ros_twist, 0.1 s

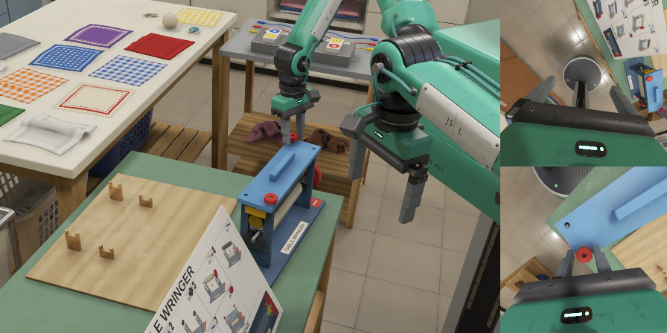R 187 -511 225, -4 12 -99, 98 22 -1, 39. L 420 57 492, 0 0 -100, 0 -100 0, 110. Base. Camera 952 572 999, -42 -72 -55, -87 48 4

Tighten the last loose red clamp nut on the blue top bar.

right_twist: {linear: {x: -0.001, y: -0.004, z: 0.000}, angular: {x: -0.35, y: -0.11, z: 0.01}}
right_gripper: {position: 0.039}
left_twist: {linear: {x: 0.000, y: 0.000, z: 0.000}, angular: {x: 0.00, y: 0.00, z: 0.00}}
left_gripper: {position: 0.110}
cmd_vel: {linear: {x: 0.000, y: 0.000}, angular: {z: 0.00}}
